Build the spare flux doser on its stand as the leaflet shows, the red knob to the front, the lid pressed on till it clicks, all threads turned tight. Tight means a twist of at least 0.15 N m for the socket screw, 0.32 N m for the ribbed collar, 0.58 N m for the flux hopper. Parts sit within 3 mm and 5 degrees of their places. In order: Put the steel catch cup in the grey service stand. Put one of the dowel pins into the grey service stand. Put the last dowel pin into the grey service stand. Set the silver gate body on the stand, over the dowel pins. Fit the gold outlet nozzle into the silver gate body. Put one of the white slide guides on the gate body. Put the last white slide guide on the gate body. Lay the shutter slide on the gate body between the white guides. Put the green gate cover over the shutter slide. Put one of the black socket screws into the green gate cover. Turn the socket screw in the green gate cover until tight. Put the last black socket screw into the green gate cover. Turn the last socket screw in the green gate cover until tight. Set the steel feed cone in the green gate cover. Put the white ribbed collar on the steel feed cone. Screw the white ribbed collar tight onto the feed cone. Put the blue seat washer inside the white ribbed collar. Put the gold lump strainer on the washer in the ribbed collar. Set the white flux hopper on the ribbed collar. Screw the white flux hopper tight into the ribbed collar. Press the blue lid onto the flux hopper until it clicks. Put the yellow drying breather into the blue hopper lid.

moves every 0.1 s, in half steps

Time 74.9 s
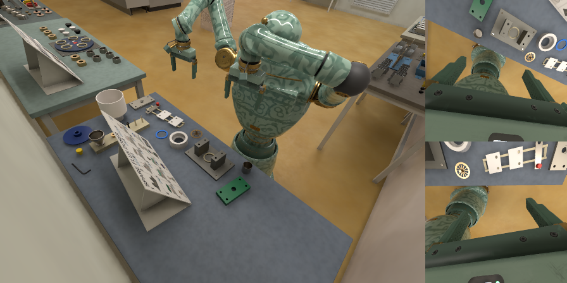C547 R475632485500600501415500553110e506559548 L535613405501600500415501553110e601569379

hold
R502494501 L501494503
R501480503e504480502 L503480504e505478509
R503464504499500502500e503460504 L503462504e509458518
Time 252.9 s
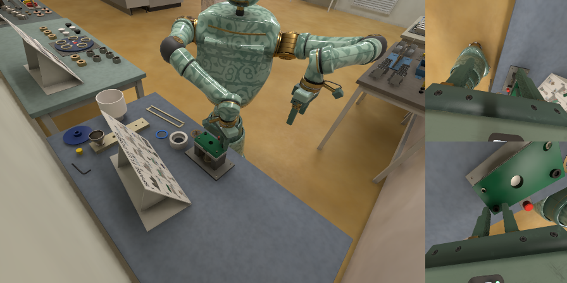C547 R524667401500600500457500590023e470583440 L586621398501600501429501429081e647568436

R500500500500462500500
R498500501500424500500e493516498
R498498501500400500500
R501498502500388500500
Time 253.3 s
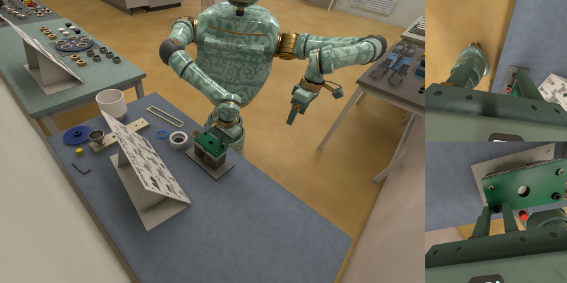C547 R524667401500600500428500569023e469586440 L586621398501600501429501429081e647568436

R501500502500384500500
R500500500498386501500
R500500500498384501500
R501498502500384500500
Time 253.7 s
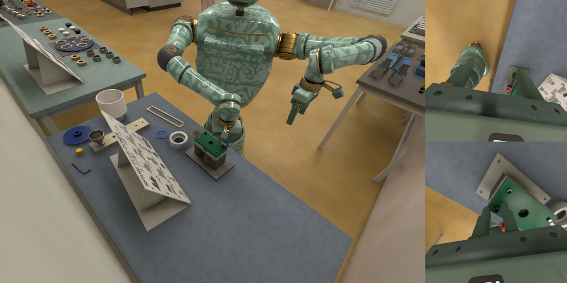C547 R524667401500600500401500484023e466592440 L586621398501600501429501429081e647568436

R499500503500384500500
R498500501500386500500
R500500500500386500500
R500498500498386501500e501518502
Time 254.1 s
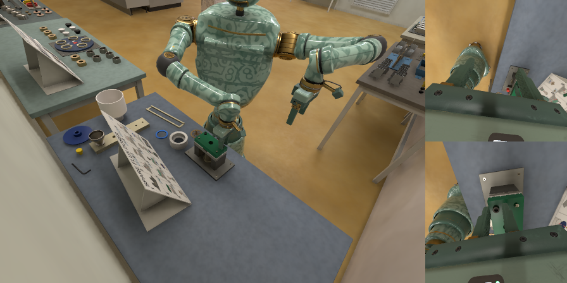C547 R524667401500600501445501416023e465599441 L586621398501600501429501429081e647568436

R501500502498384501500
R501498502498384501500
R501500502500384500500
R500500500500384500500
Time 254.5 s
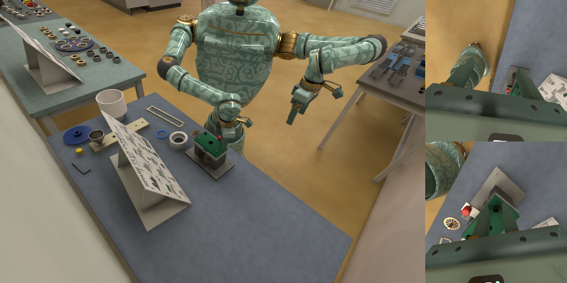C547 R524667401500600500525500403023e465603441 L586621398501600501429501429081e647568436

R500500500500384500500
R501500502500386500500
R501498502498384501500
R501500502498384501500
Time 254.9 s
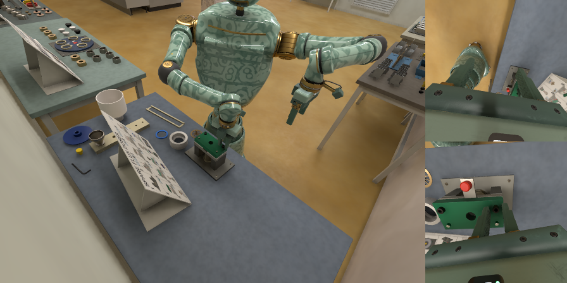C547 R524667401500600501588501453023e465608442 L586621398501600501429501429081e647568436

R500500500500384500500
R500500500500384500500
R501498502499386498500
R501498502499386498500
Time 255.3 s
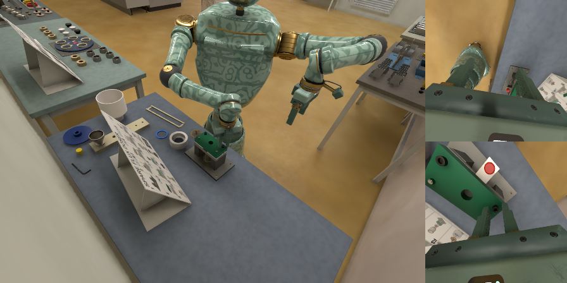C547 R524667401500600500594500533023e466612443 L586621398501600501429501429081e647568436

R498500501500396500500
R500500500500412500476
R501500502500446500500
R501498502498478501500
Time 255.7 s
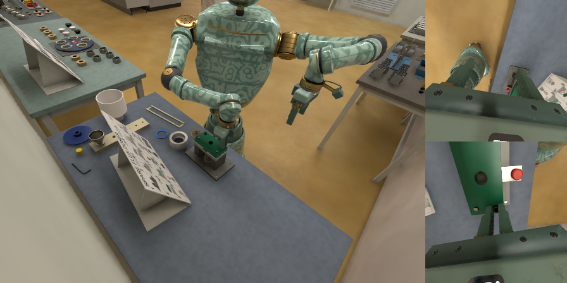C547 R524667401500600500558500581011e467615444 L586621398501600501429501429081e647568436

hold
R501498502500506500500
R501498502500540500500
R501498502500578500500
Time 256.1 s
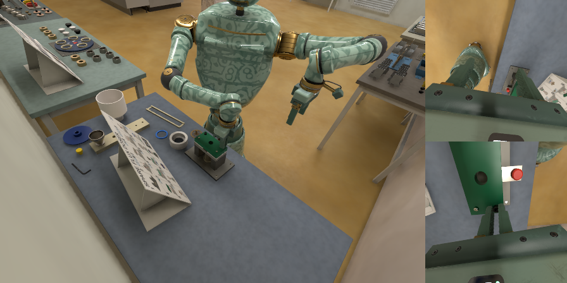C547 R524667401499600500565500576010e466615444 L586621397501600501429501429081e647568436

R501498502500602500500
R501498502500610500500
R501498502500614500500
R501498502500616500500
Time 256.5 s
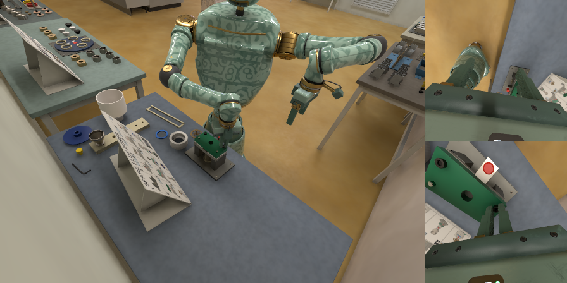C547 R524667400499600500600501509010e465611443 L586621398501600501429501429081e647568436

R501498502500614500500
R501498502500616500500
R501498502500616500500
R501498502500616500500
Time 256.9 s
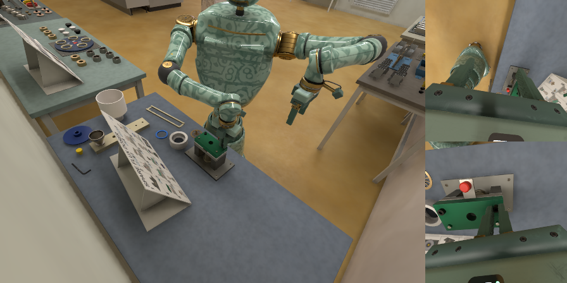C547 R524667401499600500574501433010e465607442 L586621398501600501429501429081e647568436

R501498502500616500500e498472494
R503498501500616500500
R503498501500616500500
R503498501500614500500
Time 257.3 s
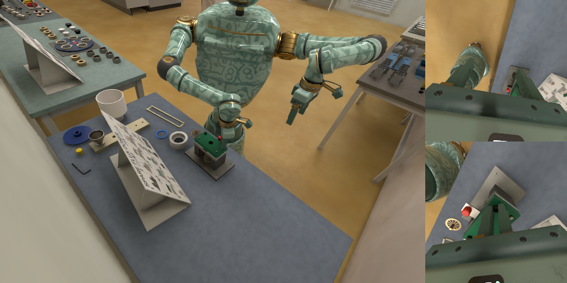C547 R524667401499600500500500400010e465602441 L586621398501600501429501429081e647568436

R503498501500614500500
R503498501500614500500
R503498501500616500500
R502498499499616498500
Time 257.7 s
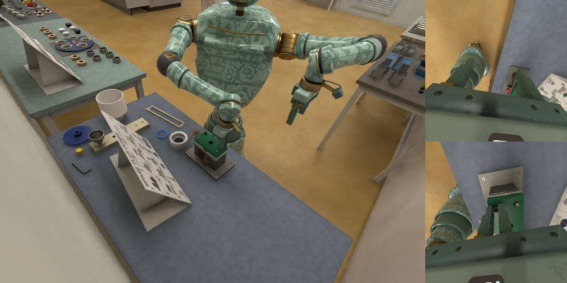C547 R524667401499600501427500432010e465597440 L586621398501600501429501429081e647568436

R502498499500616500500e506468498
R502498499500614500500
R502498499500614500500
R502498499498616501500
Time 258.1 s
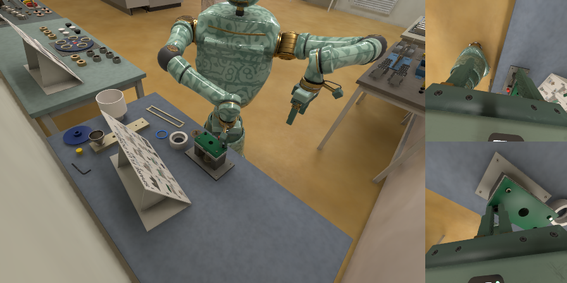C547 R524667401500600501400499508010e467591440 L586621398501600501429501429081e647568436

R502498499498614501500
R500498500500614500500
R500498500500604500500
R500498500500588500500
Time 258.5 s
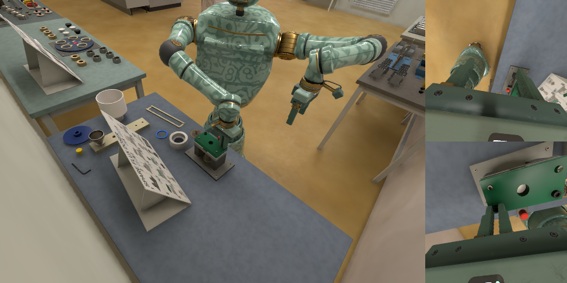C547 R524667401500600501430499572010e469585440 L586621398501600501429501429081e647568436

R500498500498554501500
hold
hold
R500498500500500500500
hold
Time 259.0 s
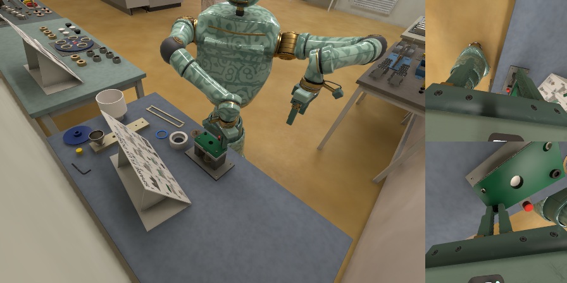C547 R524667401499600500457499590010e470584440 L586621398501600501429501429081e647568436

R500498500500500500513
hold
hold
hold
R501500502500494500500
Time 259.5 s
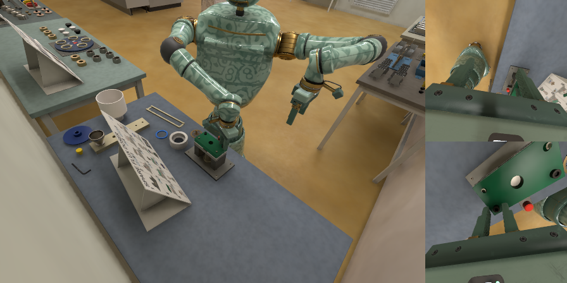C547 R524667401499600500457499590023e470584440 L586621398501600501429501429081e647568436

R501500502500460500500e496504501
R500500500500424500500
R500498500500398500500
R499500503500390500500
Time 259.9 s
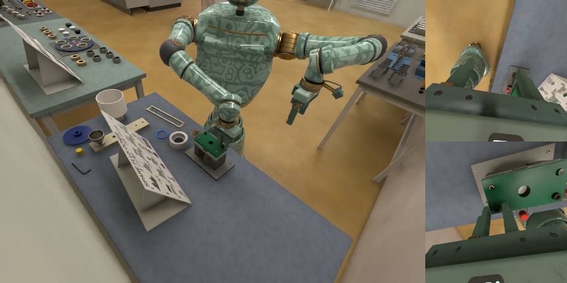C547 R524667401499600500421499561023e469587440 L586621398501600501429501429081e647568436

R499500503500386500500
R501500502500384500500
R500498500500384500500
R500500500500386500500
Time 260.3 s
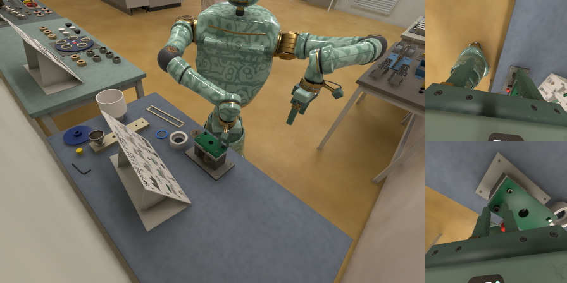C547 R524667401500600500401500484023e466593440 L586621398501600501429501429081e647568436

R500500500500386500500
R501500502500384500500e496520501
R501498502500384500500
R500498500500384500500
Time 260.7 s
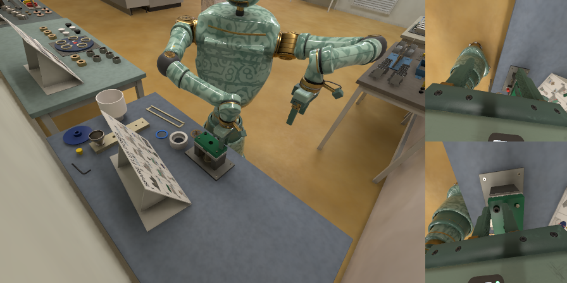C547 R524667401500600501446500416023e465598441 L586621398501600501429501429081e647568436

R500500500500386500500
R499500503500384500500
R499500503500386500500
R501498502499384498500
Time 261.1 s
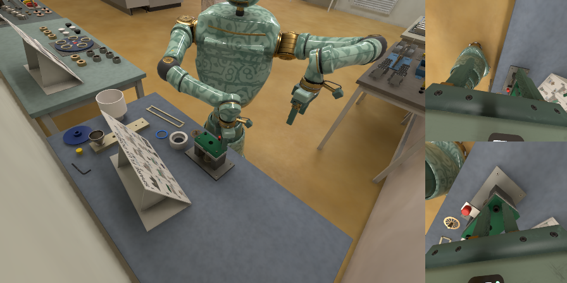C547 R524667401499600501525501403023e465604441 L586621398501600501429501429081e647568436

R500500500497386499500
R501500502498384501500
R500500500498386501500
R500498500500386500500
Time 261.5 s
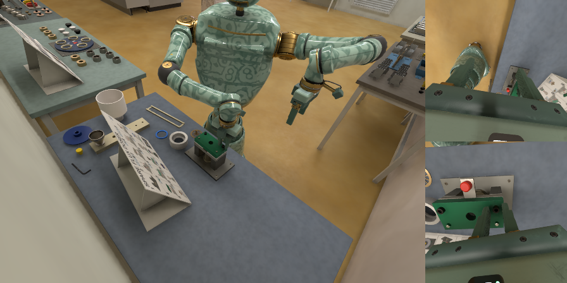C547 R524667401500600500588500453023e465609442 L586621398501600501429501429081e647568436

R500500500500386500500
R501500502500384500500
R501500502500384500500
R500498500500386500500
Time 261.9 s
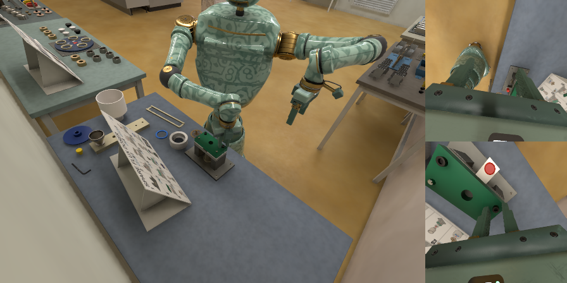C547 R524667401500600500594500533023e466613443 L586621398501600501429501429081e647568436

R500500500500394500500
R501500502500410500476
R499500503499446498500
hold
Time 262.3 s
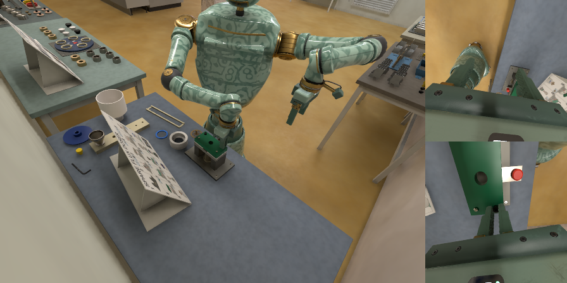C547 R524667401500600500558500582011e466616444 L586621397501600501429501429081e647568436

R501498502500496500500
R501498502500506500500
R501498502500540500500
R501498502500578500500
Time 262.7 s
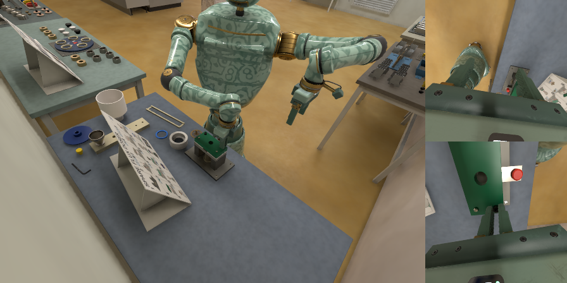C547 R524667401500600500565500576010e466616444 L586621397501600501429501429081e647568436

R501498502500600500500
R501498502500610500500
R501498502500614500500
R501498502500616500500
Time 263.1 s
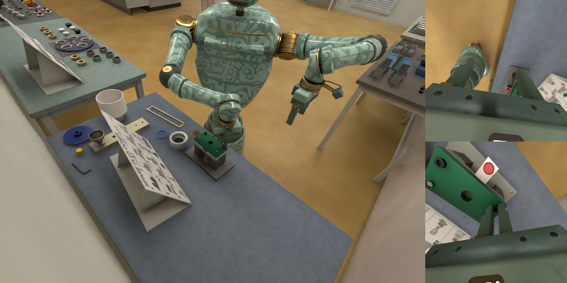C547 R524667401500600500598500520010e465612443 L586621397501600501429501429081e647568436

R501498502500616500500
R501498502500616500500
R501498502500614500500e500470494
R501498502500616500500
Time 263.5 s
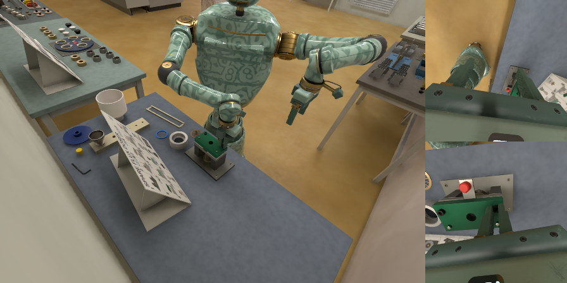C547 R524667401500600500574500433010e465607442 L586621398501600501429501429081e647568436

R501498502502614499500
R501498502502616499500
R501498502500616500500
R503498501500616500500
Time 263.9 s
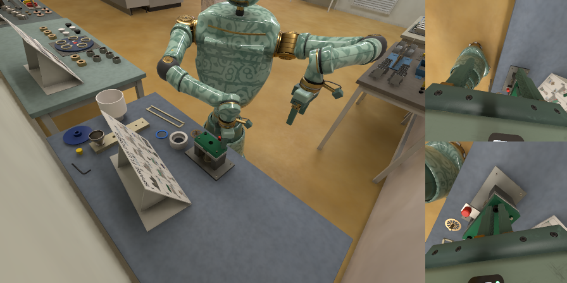C547 R524667401500600500501500400010e465602441 L586621398501600501429501429081e647568436

R503498501500616500500
R503498501500614500500
R503498501500616500500
R503498501500616500500
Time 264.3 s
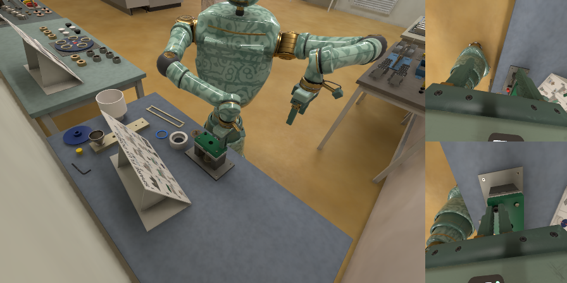C547 R524667401499600500427500432010e465597441 L586621398501600501429501429081e647568436

R502498499500616500500
R502498499500616500500e508468498
R500498500500614500500
R500498500500614500500
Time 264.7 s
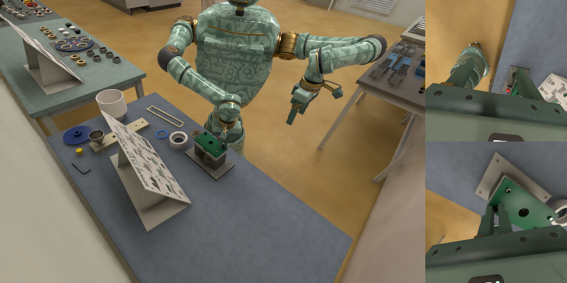C547 R524667401499600501400499498010e467591440 L586621398501600501429501429081e647568436

R500498500500614500500
R502498499500614500500
R500498500500606500500
R500498500498590501500
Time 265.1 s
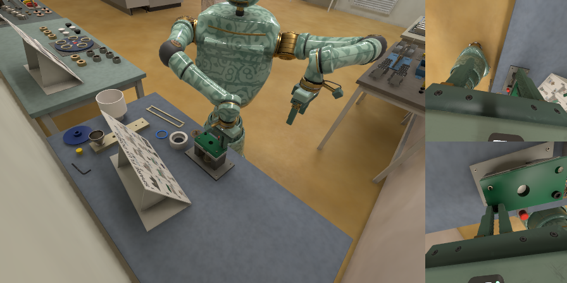C547 R524668401500600501437499577010e469586440 L586621398501600501429501429081e647568436

R500498500498554501500
hold
R500498500500504500500
hold
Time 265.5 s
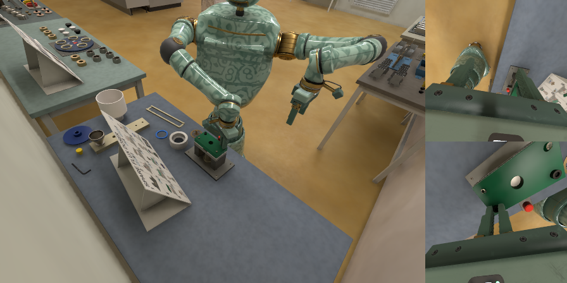C547 R524668401499600500457499590010e470584440 L586621398501600501429501429081e647568436

hold
R500498500500500500513
hold
hold
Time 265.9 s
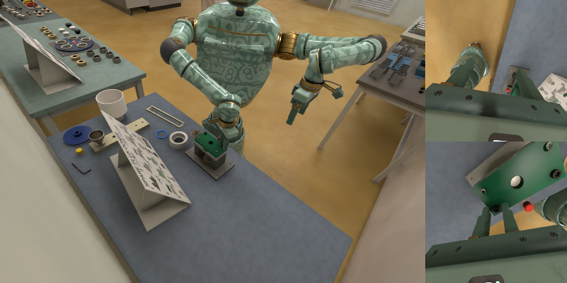C547 R524667401499600500457499590023e470584440 L586621398501600501429501429081e647568436

hold
R501500502500492500500
R501500502500460500500
R501498502500424500500e492514501
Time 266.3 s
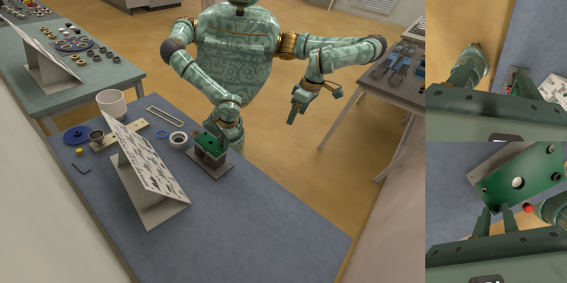C547 R524667401500600500447499585023e470585440 L586621398501600501429501429081e647568436

R498498501500400500500
R501500502500390500500
R500500500500386500500
R500500500500386500500
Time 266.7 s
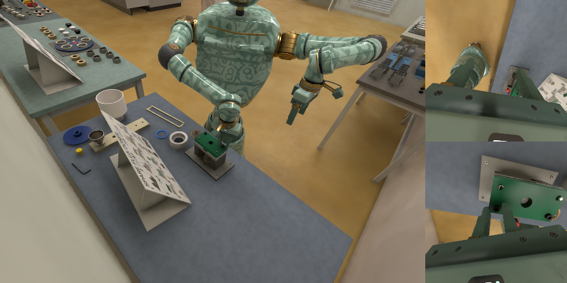C547 R524667401500600500403499525023e467590440 L586621398501600501429501429081e647568436

R499500503500384500500
R501500502500382500500
R500498500500384500500
R500500500500384500500e495520504
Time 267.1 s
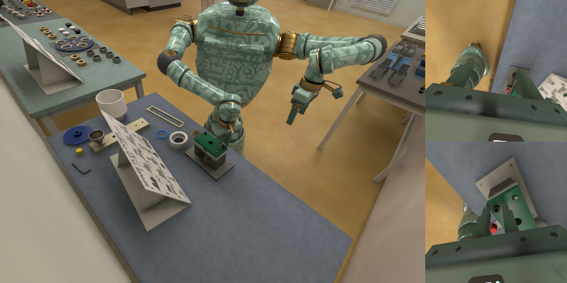C547 R524667401500600501417500445023e466597440 L586621398501600501429501429081e647568436

R499500503500386500500
R501500502500384500500
R501500502500386500500
R500498500498386501500
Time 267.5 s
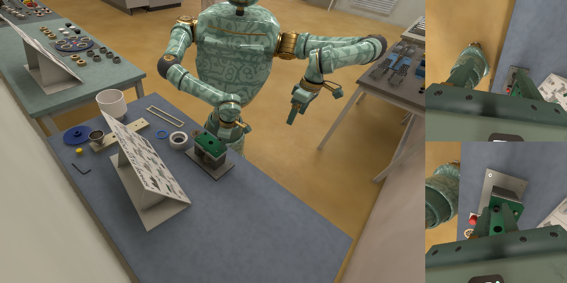C547 R524667401500600501484501401023e465601441 L586621398501600501429501429081e647568436

R500498500499386498500
R501500502500386500500
R501500502500384500500
R501498502498384501500
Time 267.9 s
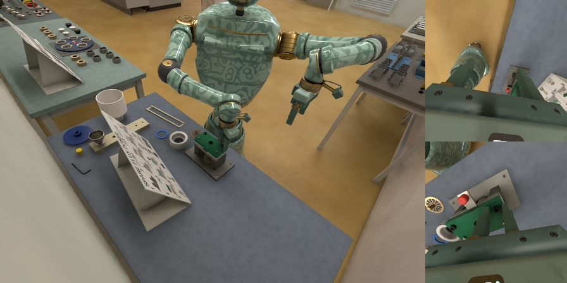C547 R524667401500600501562501421023e465606442 L586621398501600501429501429081e647568436

R500500500498384501500
R500500500500386500500
R500500500500384500500
R500498500500384500500
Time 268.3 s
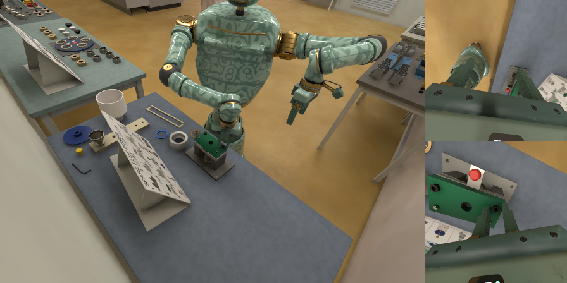C547 R524667400499600500600501492023e466611443 L586621398501600501429501429081e647568436

R499500503500384500500
R501498502499388498500
R501500502499396498500
R500500500500410500476
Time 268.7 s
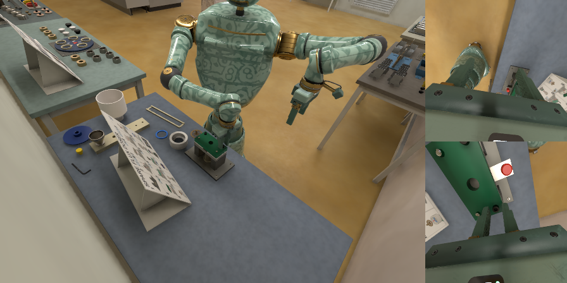C547 R524667401500600500575500567023e466615444 L586621398501600501429501429081e647568436

R500500500500446500500
R501498502500480500500
hold
R501498502500508500500
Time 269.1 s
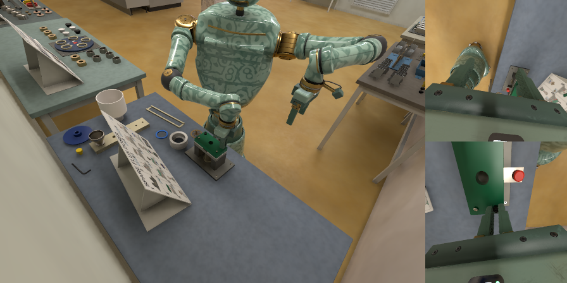C547 R524667401500600500556500583010e467616444 L586621397501600501429501429081e647568436

R501498502500540500500
R501498502500576500500
R501498502500600500500
R501498502500612500500
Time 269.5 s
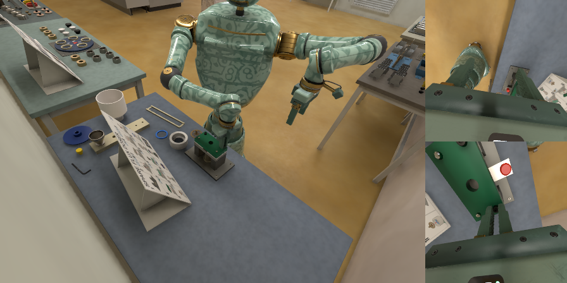C547 R524667401500600500587500549010e466614444 L586621398501600501429501429081e647568436

R501498502500614500500
R501498502500614500500
R501498502500614500500
R501498502500616500500
